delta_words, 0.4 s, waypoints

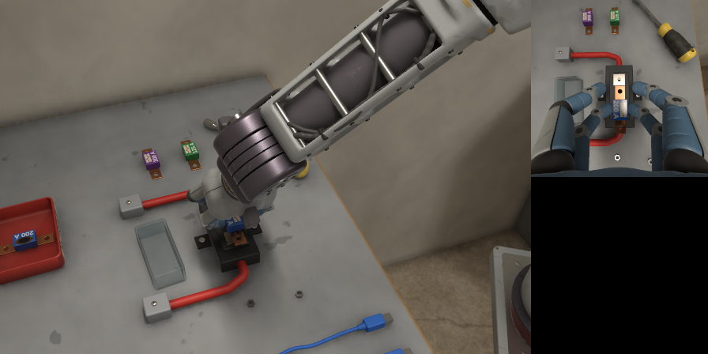R -51 634 584, -18 85 49, 94 1 34, 36, tips 18 -26 147, 18 26 147, -18 18 148, -18 -18 148. Base. Camera 715, 0 70 71, 100 0 0

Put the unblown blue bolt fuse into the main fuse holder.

R left 8 away 17 close 1i500500500m500493498r500507498 B500500500
